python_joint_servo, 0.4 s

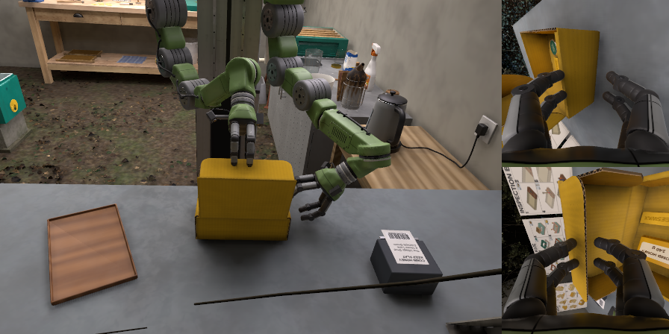R joints -40 15 39 71 4 -97 -124, 635 123 232, 77 9 -63, -63 -7 -78, 25, tips 18 -20 146, 18 21 146, -18 21 146, -18 -18 145. L joints 31 19 51 16 92 -131 -63, 555 281 61, 10 -73 -67, -6 67 -74, 61, tips 18 38 147, 18 -39 146, -18 -39 147, -18 38 147. Torso joints 725. Base. Camera 1342 165 674, -84 -2 -54, -7 100 6
right.servo_j([-0.690, 0.266, 0.683, 1.248, 0.071, -1.696, -2.158])
right.gripper.move(0.025)
right.move_thumb(0.018, -0.020, 0.146)
right.move_index(0.018, 0.021, 0.146)
right.move_middle(-0.018, 0.021, 0.146)
right.move_ring(-0.018, -0.018, 0.145)
left.servo_j([0.534, 0.324, 0.895, 0.281, 1.608, -2.289, -1.092])
left.gripper.move(0.061)
left.move_thumb(0.018, 0.038, 0.147)
left.move_index(0.018, -0.039, 0.146)
left.move_middle(-0.018, -0.039, 0.147)
left.move_ring(-0.018, 0.038, 0.147)
torso.move(0.725)
base.move(0.000, 0.000, 0.000)

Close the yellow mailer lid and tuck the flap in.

right.servo_j([-0.645, 0.462, 0.737, 1.038, 0.454, -2.140, -1.985])
right.gripper.move(0.047)
right.move_thumb(0.018, -0.032, 0.146)
right.move_index(0.018, 0.031, 0.146)
right.move_middle(-0.018, 0.031, 0.146)
right.move_ring(-0.018, -0.034, 0.146)
left.servo_j([0.523, 0.321, 0.865, 0.300, 1.559, -2.262, -1.107])
left.gripper.move(0.047)
left.move_thumb(0.018, 0.039, 0.147)
left.move_index(0.018, -0.013, 0.142)
left.move_middle(-0.018, -0.018, 0.144)
